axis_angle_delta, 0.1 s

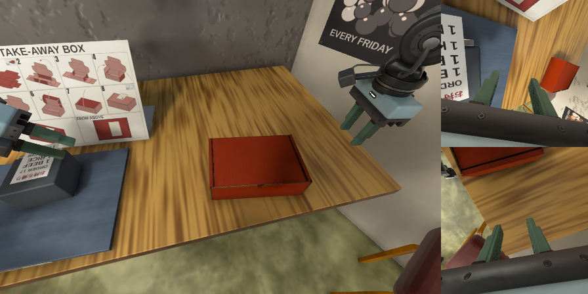R 523 -314 156, 2 1 -100, 100 6 2, 40. L 495 376 133, 20 -61 -77, 13 -76 64, 50. Base. Head 0 50. Camera 226 0 457, 64 0 -77, 0 -100 0

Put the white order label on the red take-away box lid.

right position: 0.0 0.0 0.0; rotation: -0.58 0.51 -0.64 0.2
left position: 0.5 5.3 -0.2; rotation: -0.99 0.00 0.13 6.0
base: 0.0 0.0 0.0
